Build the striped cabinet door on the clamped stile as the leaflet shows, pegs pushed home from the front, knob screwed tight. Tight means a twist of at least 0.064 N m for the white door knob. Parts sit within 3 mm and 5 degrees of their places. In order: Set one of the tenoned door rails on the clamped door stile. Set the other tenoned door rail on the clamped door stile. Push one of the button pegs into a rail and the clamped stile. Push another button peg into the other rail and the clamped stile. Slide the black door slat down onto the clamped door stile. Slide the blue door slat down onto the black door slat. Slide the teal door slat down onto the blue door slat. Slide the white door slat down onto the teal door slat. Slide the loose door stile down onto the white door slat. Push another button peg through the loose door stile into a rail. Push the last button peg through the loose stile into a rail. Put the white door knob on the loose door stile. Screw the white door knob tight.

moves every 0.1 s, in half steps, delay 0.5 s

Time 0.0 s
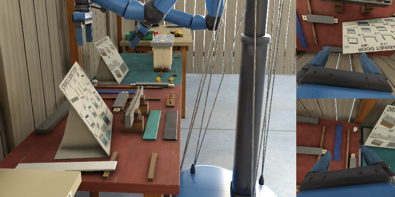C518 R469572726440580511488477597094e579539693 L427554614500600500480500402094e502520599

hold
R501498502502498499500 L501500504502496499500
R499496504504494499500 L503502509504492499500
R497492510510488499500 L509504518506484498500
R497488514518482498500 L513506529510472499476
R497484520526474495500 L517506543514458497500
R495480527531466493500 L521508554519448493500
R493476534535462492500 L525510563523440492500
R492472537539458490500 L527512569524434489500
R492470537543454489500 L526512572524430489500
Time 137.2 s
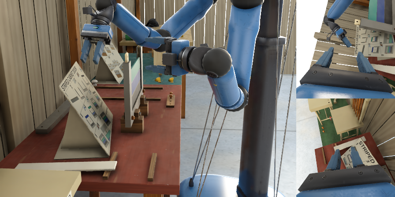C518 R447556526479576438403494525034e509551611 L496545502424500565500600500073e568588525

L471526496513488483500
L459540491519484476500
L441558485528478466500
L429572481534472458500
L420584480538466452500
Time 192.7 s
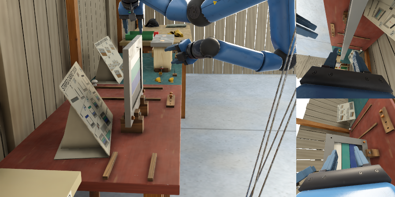C518 R518570616441529575550586507045e631567583 L481540604504582558400499509048e538516524

R509580597501482451500
R511580596500478451500
R512574591499478456500
R512564581497480461500
R511550566497482467500
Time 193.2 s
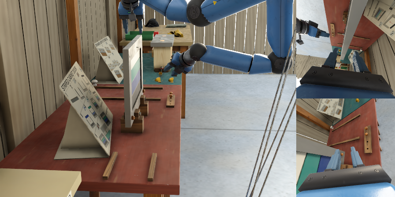C518 R519594643453553571584551517034e622569577 L481540604504582558400499509048e538516524

R508538552498486475500
R506524534498490484500
R504512518499494490500
R503506508
hold
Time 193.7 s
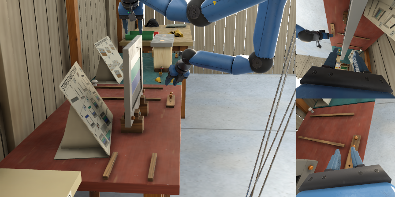C518 R522615668468571562593513534034e606569585 L481540604504582558400499509048e538516524

hold
R500498500
hold
R501506502
R499514504
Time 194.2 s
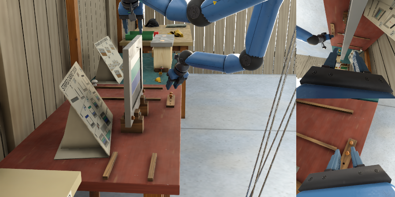C518 R524621676473577558591500542034e600568590 L481540604504582558400499509048e538516524

R496522508502500499500
R494528508
R496532508
R498530507
R498522505
R498512505
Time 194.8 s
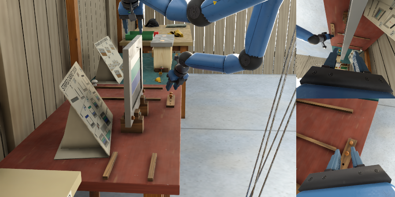C518 R524623677473577558591500542034e600568591 L481540604504582558400499509048e538516524

R501506502
hold
hold
R500500500500500500466
hold
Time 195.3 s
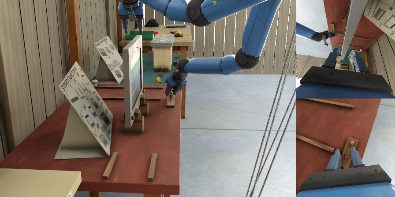C518 R523631679473576559591500542034e597567593 L481540604504582558400499509048e538516524

hold
hold
hold
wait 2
R500494500
R500486500
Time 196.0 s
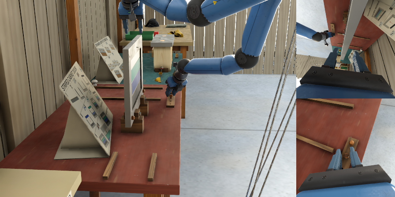C518 R523632679473576559591500542021e597567594 L481540604504582558400499509048e538516524

R501478497
R502470499
R500464500
R500462500
R500470500
R500480500
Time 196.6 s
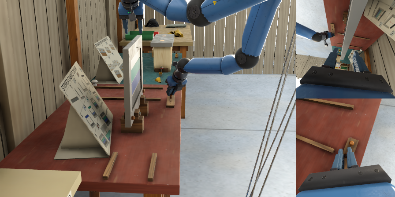C518 R522630679473576559591500542015e597567594 L481540604504582558400499509048e538516524

R500490500
hold
hold
R499494498497504503500
R499490496494508506500
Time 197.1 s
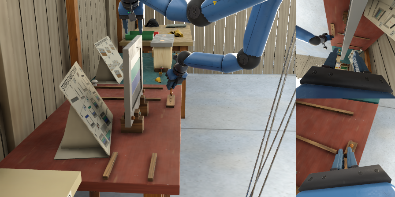C518 R523621679473576559591500542015e598567592 L481540604504582558400499509048e538516524

R497482491489514510500
R495472485483520517500
R491460480475526524500
R491452474470532530500
R489442468465538534500
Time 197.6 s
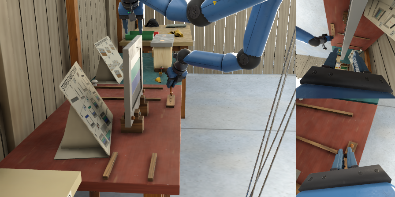C518 R522620679473577558592502540015e598567592 L481540604504582558400499509048e538516524

R488438466460542536500
R485434465456544537500
R485432465456544537500
R485430465455542535500 L500500500
R487428462455542535500
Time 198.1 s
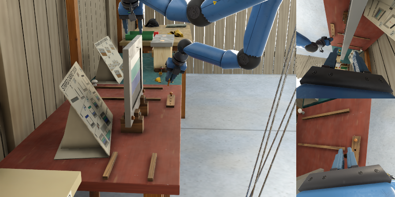C518 R520609673469582548595528514015e598567592 L481540604504582558400499509048e538516524

R487428462455544533500
R487428464452542532500
R487424464452542532500
R487424462452542532500
R487422462449542531500
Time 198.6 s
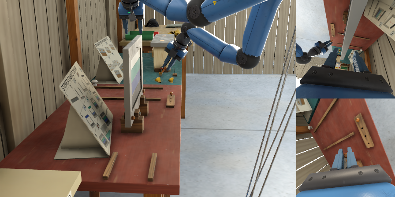C518 R516591664455584530574554460015e598567594 L481541604504582558400499509048e538516524

R489422464449540529500
R490426467452536526500
R490434472458534524500
R489446476464528519500
R489460483473520514500
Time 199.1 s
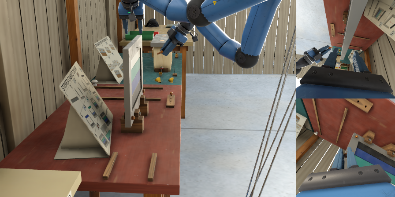C518 R512570653438577515531542415015e597567596 L481540604504582558400499509048e538516524

R481480490482512509500
R470498494487508507500
R461512499
R460520502
R469518503
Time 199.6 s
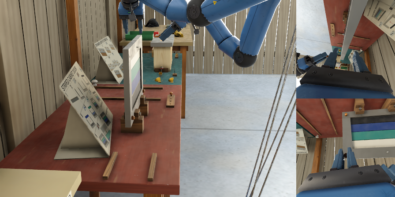C518 R510553645426566508496508400015e596566597 L481540604504582558400499509048e538516524

R482512502
R492504501
hold
hold
hold
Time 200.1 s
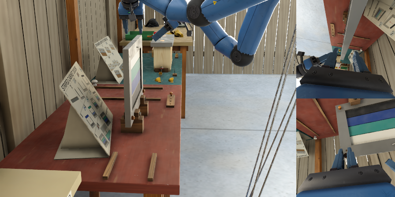C518 R501554645424564507491500400015e593565598 L481541604504582558400499509048e538516524

R500500500
R498502501
R498504501
R496504501
R496506499
R496508499
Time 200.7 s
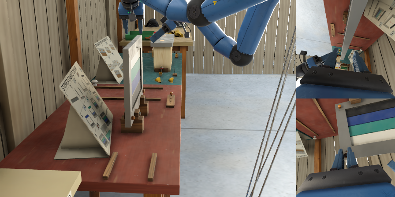C518 R499555645424564507491500400015e592565598 L481540604504582558400499509048e538516524

R496510499
R494510500
R494510502
R496508501
R496508499
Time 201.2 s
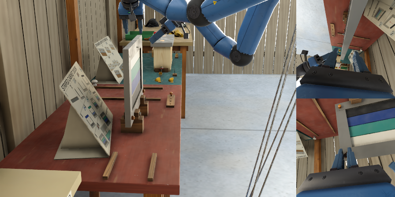C518 R498557645424564507491500400015e592565598 L481540604504582558400499509048e538516524

hold
R498502501
R496502501
R494500500
R492498501
